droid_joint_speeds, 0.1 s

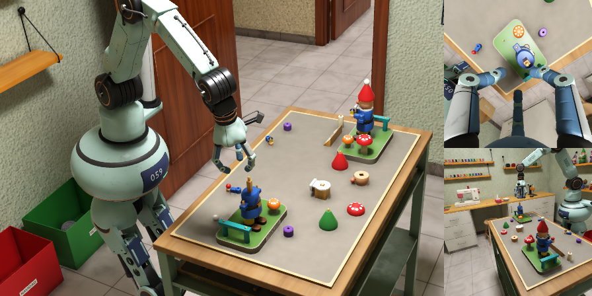R joints 20 22 95 13 57 42, 491 -134 231, 7 14 -99, 37 -92 -11, 47, tips 0 -31 146, 27 15 146, -28 16 146. Torso joints 306. Base. Camera 1229 -1314 1126, -47 71 -52, 86 51 -9

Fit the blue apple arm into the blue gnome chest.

[0.05, -0.11, 0.30, -0.01, -0.22, 0.24, 0.73, 0.000, -0.050, 0.001, 0.025, 0.025, -0.001, -0.033, 0.021, 0.001, 0.000, 0.000, 0.000, 0.00]
